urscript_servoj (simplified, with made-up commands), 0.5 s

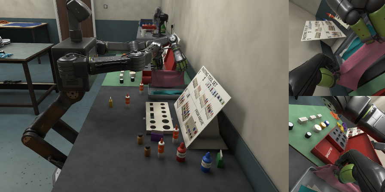R joints 92 -12 -88 58 99 -51 -26, 484 253 150, 16 7 -98, -1 100 7, 0, tips 15 44 122, 21 59 125, 4 57 124, -12 54 122, -27 55 109. L joints 80 31 -53 47 91 -82 -85, 661 256 151, 35 8 -93, -3 100 7, 0, tips 16 -46 121, 21 -60 124, 4 -58 124, -12 -56 122, -28 -59 109. Torso joints 357. Base. Camera 372 -1128 620, 2 90 -44, 100 -1 2
right: servoj([1.6074, -0.2032, -1.5378, 1.0149, 1.7353, -0.8890, -0.4617])
right: rq_move(255)
right: set_thumb([0.015, 0.044, 0.122])
right: set_index([0.021, 0.059, 0.125])
right: set_middle([0.004, 0.057, 0.124])
right: set_ring([-0.012, 0.054, 0.122])
right: set_little([-0.027, 0.055, 0.109])
left: servoj([1.3939, 0.5445, -0.9299, 0.8191, 1.5838, -1.4236, -1.4842])
left: rq_move(255)
left: set_thumb([0.016, -0.046, 0.121])
left: set_index([0.021, -0.060, 0.124])
left: set_middle([0.004, -0.058, 0.124])
left: set_ring([-0.012, -0.056, 0.122])
left: set_little([-0.028, -0.059, 0.109])
set_torso([0.357])
set_base([0.000, 0.000, 0.0000])

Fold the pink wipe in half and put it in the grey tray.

right: servoj([1.5312, -0.1560, -1.5565, 1.0670, 1.6942, -0.8276, -0.4775])
right: set_thumb([0.016, 0.050, 0.120])
right: set_index([0.021, 0.053, 0.123])
right: set_middle([0.004, 0.055, 0.123])
right: set_ring([-0.013, 0.055, 0.122])
left: servoj([1.3296, 0.5361, -0.9417, 0.8633, 1.5451, -1.3595, -1.4671])
left: rq_move(254)
left: set_thumb([0.016, -0.048, 0.120])
left: set_index([0.021, -0.057, 0.123])
left: set_ring([-0.012, -0.057, 0.122])
